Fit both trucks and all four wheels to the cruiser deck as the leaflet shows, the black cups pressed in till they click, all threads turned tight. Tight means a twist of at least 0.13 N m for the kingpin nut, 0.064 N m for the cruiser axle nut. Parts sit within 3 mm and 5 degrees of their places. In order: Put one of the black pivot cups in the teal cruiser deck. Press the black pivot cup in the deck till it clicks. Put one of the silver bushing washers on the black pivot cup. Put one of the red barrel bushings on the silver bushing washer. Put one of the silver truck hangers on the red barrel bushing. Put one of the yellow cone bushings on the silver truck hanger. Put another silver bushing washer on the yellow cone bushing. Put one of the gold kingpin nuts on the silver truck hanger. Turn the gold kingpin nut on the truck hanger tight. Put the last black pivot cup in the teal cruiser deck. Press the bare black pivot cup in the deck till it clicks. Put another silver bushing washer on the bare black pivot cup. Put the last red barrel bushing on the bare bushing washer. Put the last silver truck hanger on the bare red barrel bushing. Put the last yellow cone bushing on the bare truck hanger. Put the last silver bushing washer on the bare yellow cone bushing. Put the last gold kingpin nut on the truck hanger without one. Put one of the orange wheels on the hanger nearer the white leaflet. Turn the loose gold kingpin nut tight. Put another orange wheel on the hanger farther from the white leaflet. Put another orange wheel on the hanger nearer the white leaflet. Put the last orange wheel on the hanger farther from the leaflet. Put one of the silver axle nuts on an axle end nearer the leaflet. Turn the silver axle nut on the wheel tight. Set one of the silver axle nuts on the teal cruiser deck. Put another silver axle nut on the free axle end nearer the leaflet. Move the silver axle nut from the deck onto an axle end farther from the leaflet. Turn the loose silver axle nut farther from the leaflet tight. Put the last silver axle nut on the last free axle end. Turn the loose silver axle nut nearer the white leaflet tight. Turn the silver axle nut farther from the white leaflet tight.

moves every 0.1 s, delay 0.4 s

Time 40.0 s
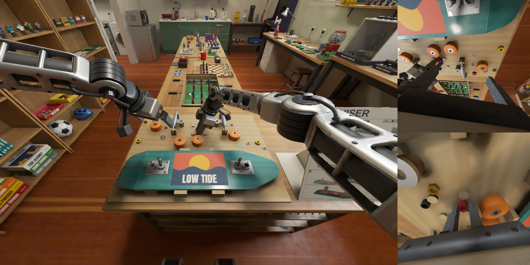C545 R501614367463593496510500401022e557544309 L465577344515588544405500531110e398504286 E500545

R514462480500496500500
R521461469500493500500
R526464461499490500500e547471490 Le500499500
R528469457499488499500
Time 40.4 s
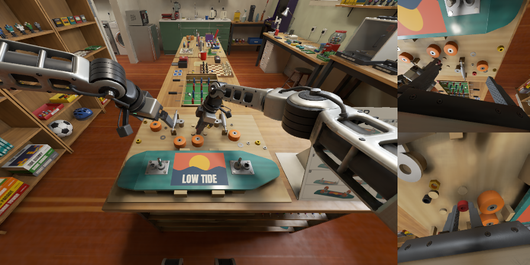C545 R501609366463593496510500401022e561541309 L465577344515588544405500531110e398504286 E500545

R529474455499487499500
R531478454499487500500
R532482453499487500500
R532487452499488500500
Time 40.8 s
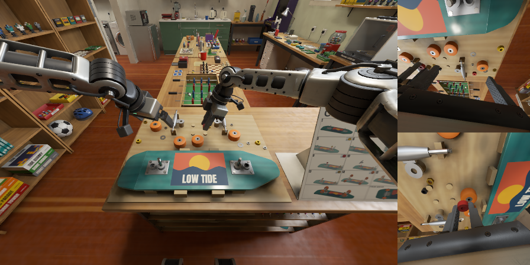C545 R509592354464593494519501402022e579529307 L465577344515588544405500531110e398504286 E500545

R532497451499489500500
R530506455499492500500
R521515468
R511519484499498500500
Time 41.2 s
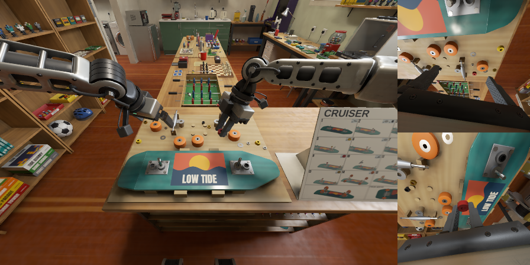C545 R524582331466593486539501408022e602522295 L465577344515588544405500531110e398504286 E500545

R504514494
hold
hold
hold
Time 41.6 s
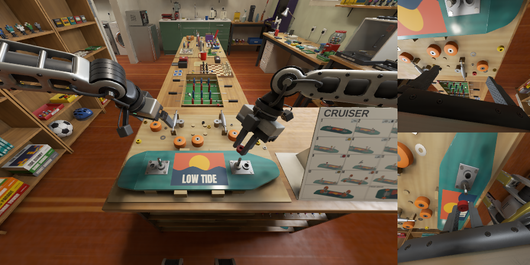C545 R534584316468593483547501412022e612523286 L464577344515588544405500531110e398504286 E500545

R499504501
R499507501
R499507501
R500506501500501500500
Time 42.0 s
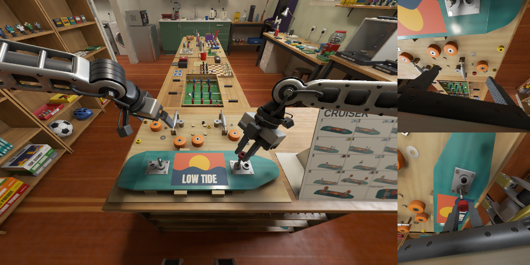C545 R535588314468593482548500412022e613525285 L465577344515588544405500531110e398504286 E500545

R500505501500507500500
R500504501500513500500
R500503500500516500500
R500504500500515500500
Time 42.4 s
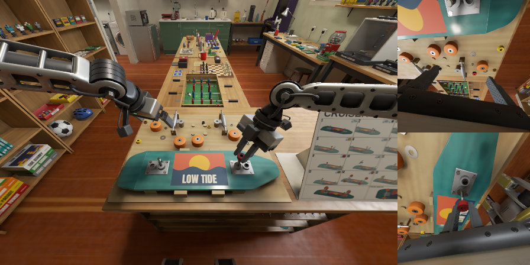C545 R535591315468593482548500412022e612526286 L465577344514588544405500531110e398504286 E500545

R500502501500510500500
hold
hold
R500508500
